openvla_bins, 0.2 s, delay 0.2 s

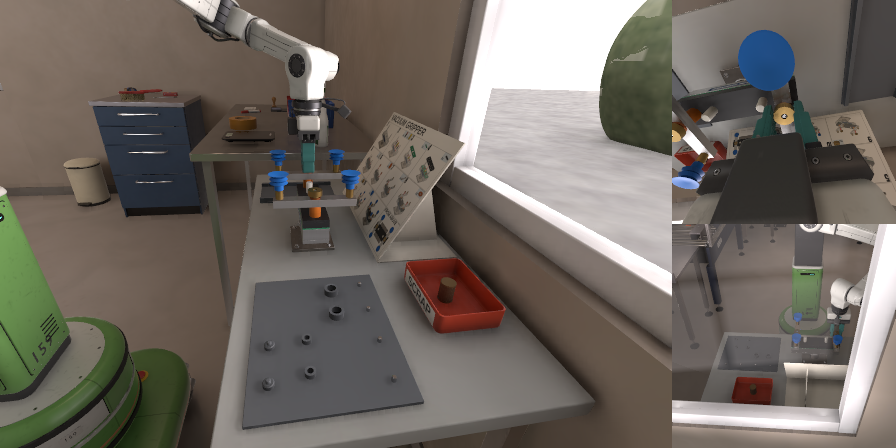R -71 -147 796, -3 89 45, -16 -45 88, 29. Base. Camera 395, 3 -89 -45

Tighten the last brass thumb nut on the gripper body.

128 128 128 128 129 129 113 128 128 128
